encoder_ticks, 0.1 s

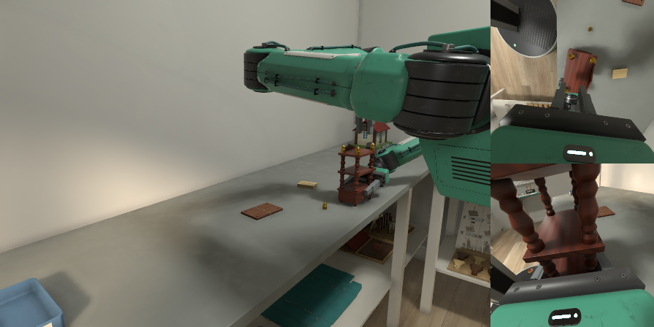R joints 73 51 -108 105 -12 38 -113, 467 -73 42, -17 95 -26, 98 17 0, 72. L joints 99 8 -86 102 100 -94 15, 455 -84 235, 0 0 -100, 99 17 0, 26. Torso joints 555. Base. Camera -189 743 371, 83 -50 -23, -52 -85 -3
2875,2626,824,3246,1913,2478,758,72,3173,2140,1075,3212,3184,982,2216,26,555,0,0,2048

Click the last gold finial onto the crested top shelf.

2864,2625,829,3240,1917,2482,749,62,3167,2227,1079,3271,3185,974,2188,26,554,0,0,2048
